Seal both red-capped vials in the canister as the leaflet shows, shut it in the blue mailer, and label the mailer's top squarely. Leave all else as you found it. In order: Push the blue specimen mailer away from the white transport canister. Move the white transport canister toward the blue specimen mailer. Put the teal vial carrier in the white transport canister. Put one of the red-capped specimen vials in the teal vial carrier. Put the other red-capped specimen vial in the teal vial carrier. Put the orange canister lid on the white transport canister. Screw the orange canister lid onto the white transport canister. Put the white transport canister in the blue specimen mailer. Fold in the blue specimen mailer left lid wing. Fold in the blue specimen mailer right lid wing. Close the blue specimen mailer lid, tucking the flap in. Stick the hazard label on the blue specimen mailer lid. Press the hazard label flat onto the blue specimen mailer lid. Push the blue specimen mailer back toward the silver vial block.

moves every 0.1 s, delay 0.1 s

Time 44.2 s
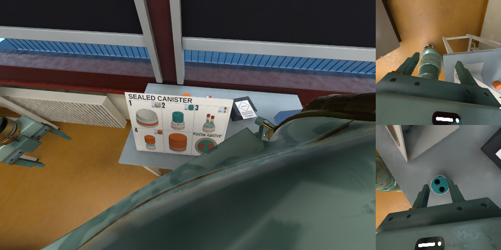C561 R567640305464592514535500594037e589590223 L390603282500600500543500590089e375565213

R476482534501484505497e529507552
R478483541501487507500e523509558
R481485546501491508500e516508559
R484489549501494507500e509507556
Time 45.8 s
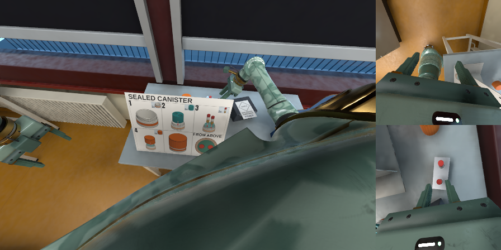C561 R547638373458590504511501599034e589594300 L390603282500600500543500590089e375565212

hold
hold
hold
R498509500
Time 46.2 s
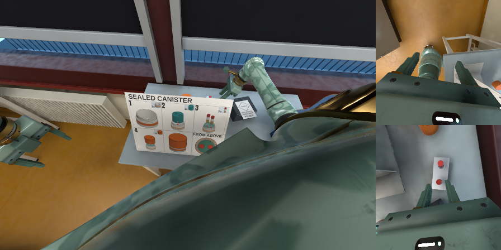C561 R547638373458591505511500599034e588595300 L390603282500600500543500590089e375565213

R496517500
R494518500
R494515500
R497509500
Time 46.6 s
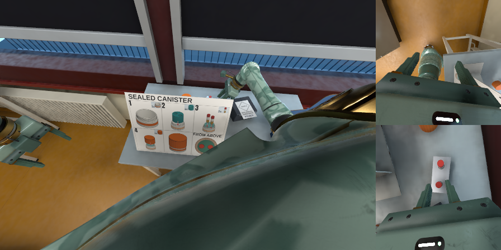C561 R545644374458590505511500599034e586596300 L390603282500600500543500590089e375565213

hold
R500500500
R500500500500500500466
hold
hold
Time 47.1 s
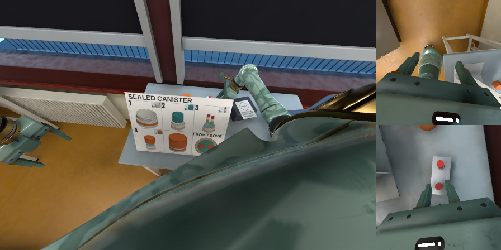C561 R545646374458590505511500599023e584597300 L390603282500600500543500590089e375565213

hold
R501499499
R501494499
R500487500
R500477500e505495503
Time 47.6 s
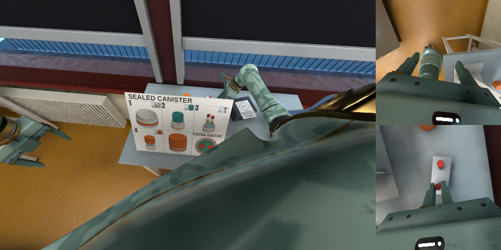C561 R545645374458590505511500599015e585597300 L390603282500600500543500590089e375565213

R501470497
R508472480500501501500
R514480462500502502500
R518485451500502502500e531499456
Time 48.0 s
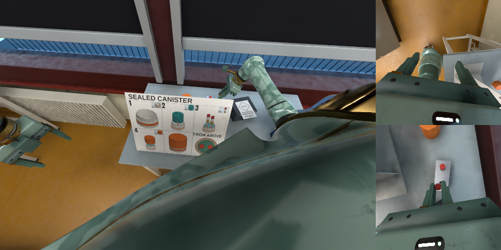C561 R546635370458590506512499599015e591594298 L390603282500600500543500590089e375565213

R518488449499502502500e526499454
R517491449e522497452
R517494449499499500500e518494451
R518497448499498499500e514493450
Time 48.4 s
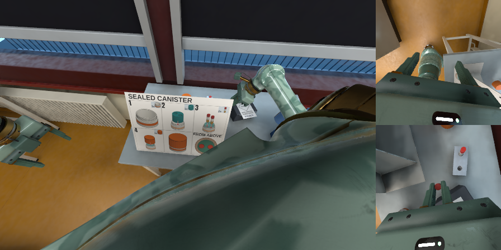C561 R553629350456589508515499599015e602594278 L390603282500600500543500590089e375565213

R518500447499498498500e510493448
R518501446499498497500e505492447
R518502447499497497500e500490446
R519504448499497498500e495489445
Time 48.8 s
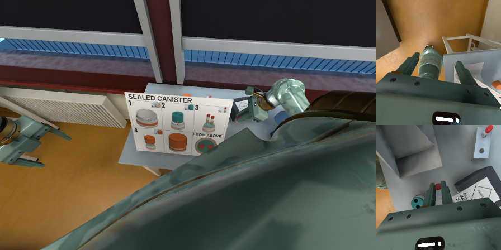C561 R560628328458590506513499599015e606591256 L390603282500600500543500590089e375565213

R521505450499498498500e491487446
R525508456499498500500e487488450
R527510464499498502500e485489460
R519508478e490493477
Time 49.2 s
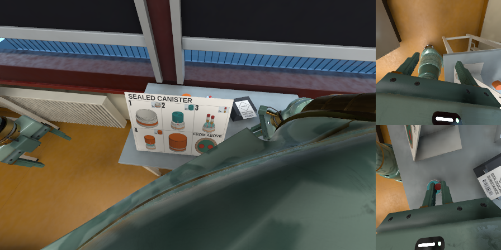C561 R569630307459591505509499600015e602586233 L390603282500600500543500590089e375565213

R508503492
hold
hold
R489502501
